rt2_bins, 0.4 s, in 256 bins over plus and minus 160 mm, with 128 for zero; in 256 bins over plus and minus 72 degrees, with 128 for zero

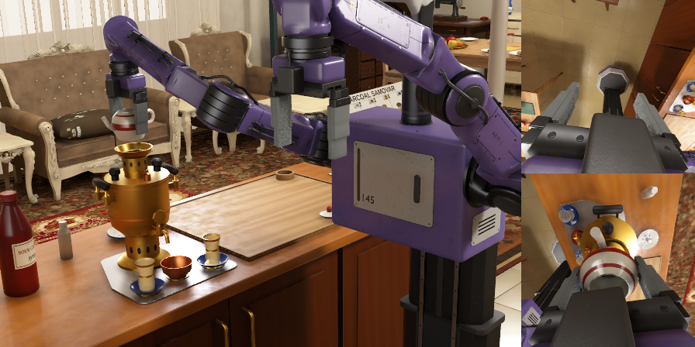R 355 -590 1282, 0 0 -100, 0 -100 0, 86. L 561 169 1409, 0 0 -100, 0 -100 0, 94. Base. Camera 1324 869 1684, -66 -69 -29, -72 70 -3

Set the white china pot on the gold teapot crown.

0 124 127 124 128 128 122 36 128 128 128 128 128 128 0 128 128 128
